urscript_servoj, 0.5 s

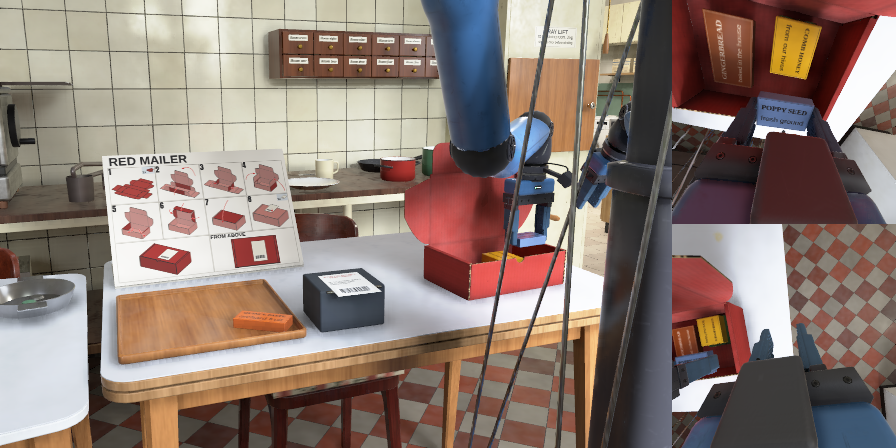R joints 25 -6 117 17 -83 -32, 476 -324 921, 52 9 -85, 16 -99 0, 36. L joints -46 22 77 0 -99 56, 417 -138 865, 0 0 -100, 17 -99 0, 69. Torso joints 736. Base. Camera -668 563 1165, 94 -25 -22, -26 -97 0
servoj([0.4284, -0.1100, 2.0351, 0.2994, -1.4569, -0.5565]) # right
rq_move(158) # right
servoj([-0.8100, 0.3821, 1.3373, -0.0011, -1.7209, 0.9798]) # left
rq_move(67) # left
set_torso([0.736])
set_base([0.000, 0.000, 0.0000])

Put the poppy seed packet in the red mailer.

servoj([-0.8100, 0.3981, 1.1164, -0.0009, -1.5158, 0.9790]) # left
rq_move(94) # left
set_base([0.000, 0.000, 0.0001])
